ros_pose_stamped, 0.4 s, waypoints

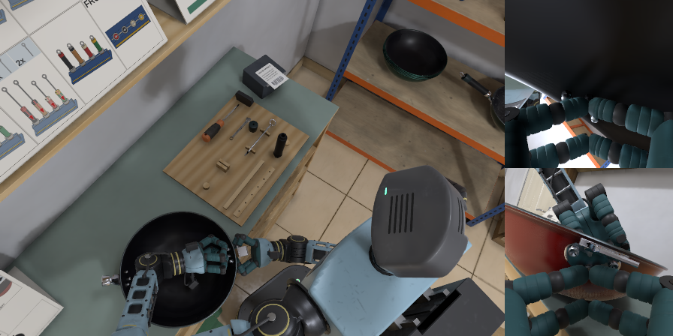R 298 178 51, 44 87 23, 78 -50 38, 0, tips 19 -7 110, 19 8 109, -19 6 111, -19 -7 112. L 300 169 84, -33 -93 -17, 76 -15 -63, 0, tips 19 7 109, 19 -7 110, -19 -5 108, -19 5 108. Base. Camera 105 348 1090, 32 -34 -88, -60 -80 9
right_pose: {position: {x: 0.2981, y: 0.1782, z: 0.0512}, orientation: {x: -0.456, y: -0.424, z: -0.735, w: 0.270}}
right_gripper: {position: 0.0000}
right_thumb: {thumb_x: 0.0186, thumb_y: -0.0073, thumb_z: 0.1096}
right_index: {index_x: 0.0186, index_y: 0.0078, index_z: 0.1094}
right_middle: {middle_x: -0.0186, middle_y: 0.0060, middle_z: 0.1105}
right_ring: {ring_x: -0.0186, ring_y: -0.0068, ring_z: 0.1117}
left_pose: {position: {x: 0.2999, y: 0.1694, z: 0.0839}, orientation: {x: 0.435, y: 0.630, z: -0.621, w: 0.171}}
left_gripper: {position: 0.0000}
left_thumb: {thumb_x: 0.0186, thumb_y: 0.0066, thumb_z: 0.1089}
left_index: {index_x: 0.0186, index_y: -0.0071, index_z: 0.1095}
left_middle: {middle_x: -0.0186, middle_y: -0.0048, middle_z: 0.1080}
left_ring: {ring_x: -0.0186, ring_y: 0.0051, ring_z: 0.1079}
base: {forward: 0.0000, left: 0.0000, turn_left: 0.000}

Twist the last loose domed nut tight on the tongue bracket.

right_pose: {position: {x: 0.2984, y: 0.1788, z: 0.0514}, orientation: {x: -0.460, y: -0.422, z: -0.735, w: 0.264}}
right_gripper: {position: 0.0004}
right_thumb: {thumb_x: 0.0186, thumb_y: -0.0034, thumb_z: 0.1066}
right_index: {index_x: 0.0186, index_y: 0.0013, index_z: 0.1049}
right_middle: {middle_x: -0.0186, middle_y: 0.0037, middle_z: 0.1091}
right_ring: {ring_x: -0.0186, ring_y: -0.0047, ring_z: 0.1107}
left_pose: {position: {x: 0.2932, y: 0.1703, z: 0.0873}, orientation: {x: 0.552, y: 0.529, z: -0.586, w: 0.267}}
left_thumb: {thumb_x: 0.0186, thumb_y: -0.0025, thumb_z: 0.1019}
left_index: {index_x: 0.0186, index_y: 0.0084, index_z: 0.0960}
left_middle: {middle_x: -0.0186, middle_y: 0.0081, middle_z: 0.0970}
left_ring: {ring_x: -0.0186, ring_y: -0.0077, ring_z: 0.0969}
base: {forward: -0.0002, left: 0.0007, turn_left: 0.000}
